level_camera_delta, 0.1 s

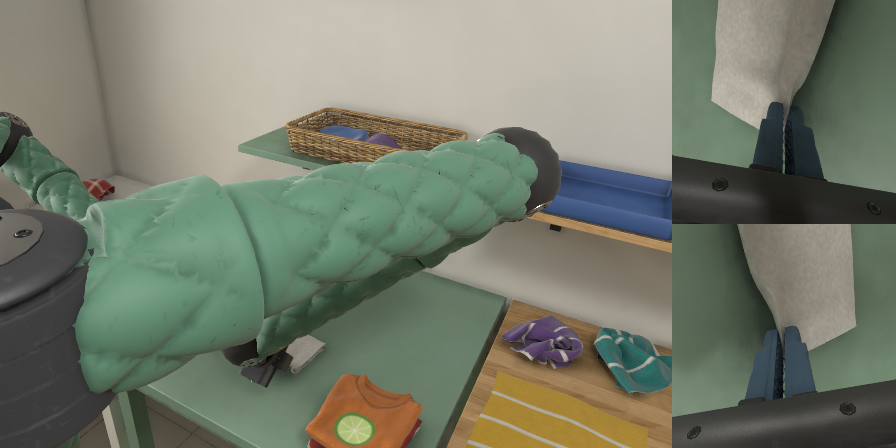R -89 729 774, 23 78 58, 42 -62 67, 4. L -240 728 866, 38 79 49, -38 61 -70, 4. Base. Camera 1558, 1 46 89, 100 -3 0

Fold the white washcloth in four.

R505500495498502498496 L496502496500500500496 B500500499
